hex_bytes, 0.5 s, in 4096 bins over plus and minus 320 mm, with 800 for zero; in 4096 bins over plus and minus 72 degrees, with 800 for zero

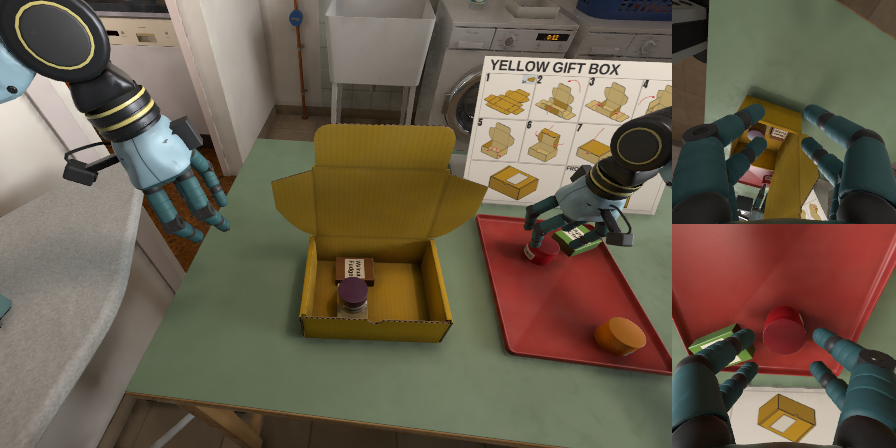R 394 425 368, 0 99 16, -100 0 4, 52, tips 18 -34 131, 19 34 131, -19 34 131, -19 -35 131. L -170 293 287, 26 97 0, -30 8 95, 35, tips 19 26 131, 19 -25 131, -19 -25 131, -19 25 131. Base. Head 2 47. Camera 493, 0 73 68, 100 0 0

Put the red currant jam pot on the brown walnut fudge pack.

81B80588D800800800BF880084E8008007B18008007B180080084F800800800800800800800AFF800800800800800800800800800800800800800800800800800
